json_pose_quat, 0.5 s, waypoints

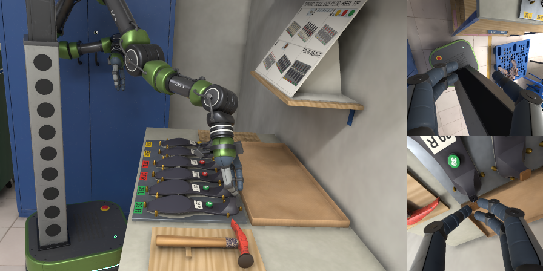R 311 -868 884, 35 -9 -93, 62 77 16, 5, tips 0 -14 145, 12 12 147, -12 5 145. L 196 26 962, -3 -42 -91, -43 -81 39, 58, tips 0 39 146, 12 -37 147, -12 -37 147. Base. Camera -158 -1576 1321, 43 84 -33, 90 -42 9
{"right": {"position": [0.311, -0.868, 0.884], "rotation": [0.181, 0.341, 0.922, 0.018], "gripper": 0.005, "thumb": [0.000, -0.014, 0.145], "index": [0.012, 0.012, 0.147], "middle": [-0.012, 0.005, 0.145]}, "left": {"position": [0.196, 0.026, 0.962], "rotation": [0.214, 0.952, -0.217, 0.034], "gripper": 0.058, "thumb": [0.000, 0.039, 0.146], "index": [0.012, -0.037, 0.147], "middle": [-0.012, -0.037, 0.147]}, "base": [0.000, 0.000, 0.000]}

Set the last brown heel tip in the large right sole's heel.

{"right": {"position": [0.312, -0.868, 0.877], "rotation": [0.182, 0.349, 0.919, 0.015], "gripper": 0.000, "thumb": [0.000, -0.010, 0.144], "index": [0.012, 0.004, 0.143]}, "left": {"thumb": [0.000, 0.039, 0.145], "index": [0.012, -0.038, 0.147], "middle": [-0.012, -0.036, 0.146]}}
